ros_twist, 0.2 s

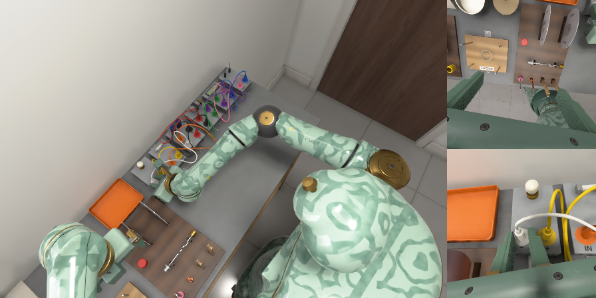R 613 121 51, 68 19 -70, 28 -96 1, 21. L 416 329 314, 0 0 -100, 0 -100 0, 110. Base. Camera 215 219 974, 30 -34 -89, -74 -67 0

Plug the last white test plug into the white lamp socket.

right_twist: {linear: {x: -0.018, y: -0.008, z: 0.026}, angular: {x: 0.00, y: 0.00, z: 0.00}}
right_gripper: {position: 0.026}
left_twist: {linear: {x: 0.000, y: 0.000, z: 0.000}, angular: {x: 0.00, y: 0.00, z: 0.00}}
left_gripper: {position: 0.110}
cmd_vel: {linear: {x: 0.000, y: 0.000}, angular: {z: 0.00}}
